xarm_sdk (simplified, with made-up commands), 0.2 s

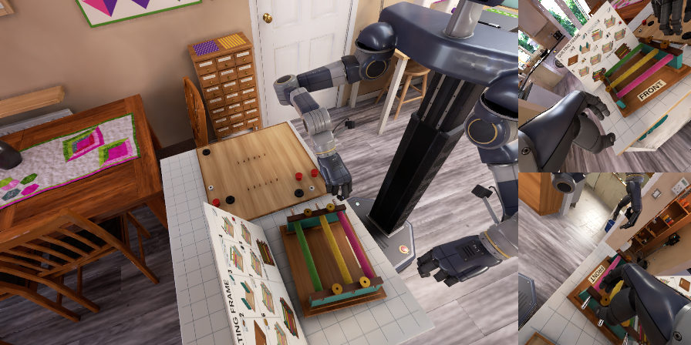R 406 40 1027, -2 1 -100, 8 100 1, 31, tips 15 24 124, 23 70 126, 6 70 125, -10 41 66, -21 39 60. L 382 359 1053, 0 0 -100, -94 34 0, 32, tips 15 -23 124, 23 -70 125, 6 -70 125, -10 -40 66, -22 -39 60. Base. Camera 805 379 1715, -25 -60 -76, -87 49 -10
right.set_servo_cartesian([406.0, 40.0, 1027.4, 179.5, -1.0, 175.3])
right.set_gripper_position(278)
right.move_thumb(15.1, 23.7, 124.3)
right.move_index(23.3, 70.2, 125.8)
right.move_middle(5.9, 70.0, 125.3)
right.move_ring(-9.6, 40.6, 66.0)
right.move_little(-21.3, 38.7, 59.5)
left.set_servo_cartesian([382.0, 358.9, 1053.3, 179.9, 0.3, -110.0])
left.set_gripper_position(287)
left.move_thumb(14.7, -22.9, 124.4)
left.move_index(23.5, -70.3, 125.1)
left.move_middle(5.9, -70.3, 125.0)
left.move_ring(-10.1, -39.9, 66.1)
left.move_little(-21.6, -38.7, 59.7)
base.move(0.0, 0.0, 0.0)

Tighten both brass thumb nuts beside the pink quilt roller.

right.set_servo_cartesian([407.0, 42.0, 1026.8, 179.7, -1.1, 175.3])
right.set_gripper_position(281)
right.move_thumb(15.2, 23.6, 124.4)
right.move_index(23.7, 71.0, 125.7)
right.move_middle(5.9, 70.9, 125.2)
right.move_ring(-9.6, 40.6, 65.9)
right.move_little(-21.0, 38.8, 59.3)
left.set_servo_cartesian([383.2, 360.9, 1052.1, 179.9, 0.1, -110.0])
left.set_gripper_position(284)
left.move_thumb(15.4, -23.2, 123.6)
left.move_index(23.5, -70.4, 125.1)
left.move_middle(5.9, -70.3, 124.9)
left.move_ring(-10.2, -40.1, 65.6)
left.move_little(-21.3, -38.7, 59.7)
base.move(-0.1, -0.3, 0.0)
